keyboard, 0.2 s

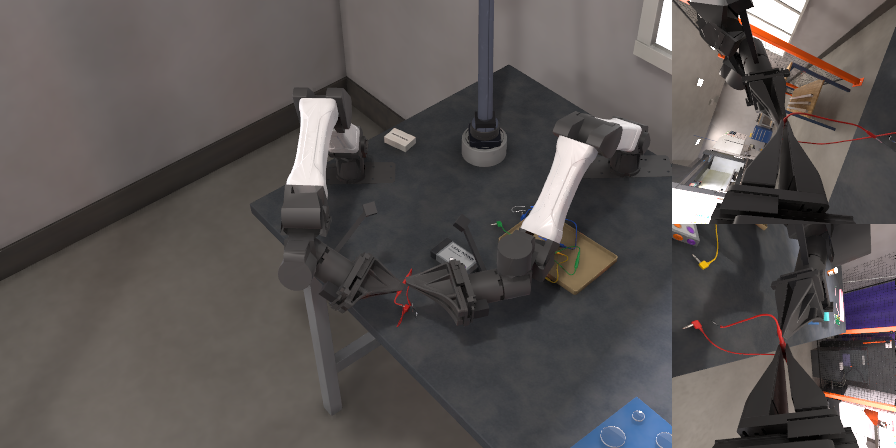R 4 1194 1036, 78 53 -32, 40 -83 -40, 6. L 31 1196 1047, -98 2 -18, -2 98 20, 3. Camera 1343, -6 70 71, 100 9 0

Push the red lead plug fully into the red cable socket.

R> z20 L> x3
